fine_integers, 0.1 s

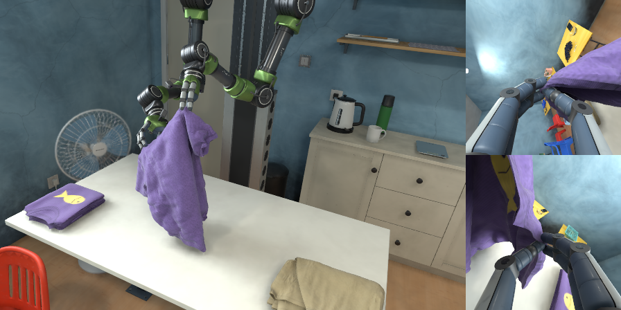R 615 -97 302, 90 26 -36, 43 -71 56, 0, tips 0 -6 146, 12 5 146, -12 5 147. L 639 83 484, 88 39 -29, -26 -11 -96, 0, tips 0 6 145, 12 -3 148, -12 -4 146. Base. Camera 1487 611 798, -83 -36 -42, -42 90 7
61469,-9691,30156,21767,10887,16458,0,0,-572,14577,1151,465,14640,-1152,462,14749,63900,8280,48366,-16255,10594,-7852,0,0,564,14526,1151,-280,14759,-1152,-397,14618,0,0,0

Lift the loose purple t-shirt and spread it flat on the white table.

61463,-9699,30146,21768,10885,16460,0,0,2188,12852,1151,-1481,13504,-1151,-1889,13480,63897,8287,48379,-16248,10595,-7855,0,0,-2131,12885,1151,2007,13437,-1151,1594,13525,-2,-2,-1
